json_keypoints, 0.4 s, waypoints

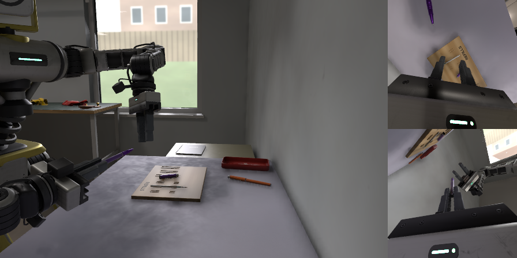R 393 -109 140, 22 97 10, -94 18 30, 8. L 406 88 161, 13 -23 -96, -80 55 -24, 35. Base. Camera 780 -617 334, -31 93 -19, 95 31 0
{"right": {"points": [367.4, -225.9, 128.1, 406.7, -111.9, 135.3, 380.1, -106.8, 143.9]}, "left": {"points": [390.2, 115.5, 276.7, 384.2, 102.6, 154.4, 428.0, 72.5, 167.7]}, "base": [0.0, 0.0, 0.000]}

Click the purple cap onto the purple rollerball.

{"right": {"points": [367.2, -225.4, 128.2, 402.0, -111.3, 145.1, 385.2, -106.5, 134.5]}, "left": {"points": [423.3, 167.0, 227.5, 390.5, 160.8, 109.0, 428.6, 121.8, 113.1]}, "base": [0.4, -0.1, -0.001]}
